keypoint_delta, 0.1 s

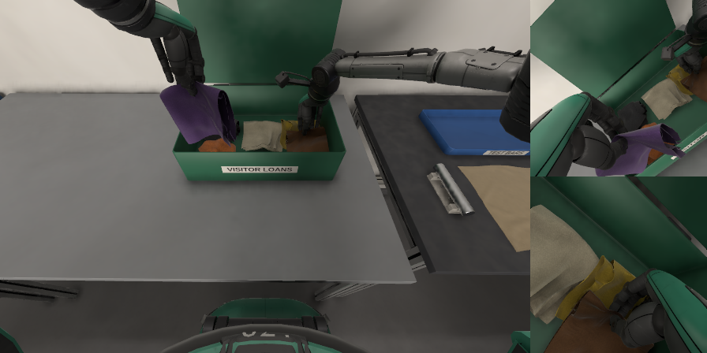R 122 429 492, 0 96 -28, -4 28 96, 2, tips 14 41 122, 21 58 124, 5 59 124, -13 55 121, -27 57 110. L -127 196 341, 2 100 0, -12 0 -99, 0, tips 14 -42 122, 21 -56 125, 5 -56 125, -13 -52 122, -28 -54 109. Base. Head 0 46. Camera 474, 0 81 59, 100 0 0

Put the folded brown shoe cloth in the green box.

R500504506501501501501499492t502506498i500496498m500498499r500500500l500500500 L500500500t502493497i499506498m500502499r500500500l500500500 B500500500 E500499
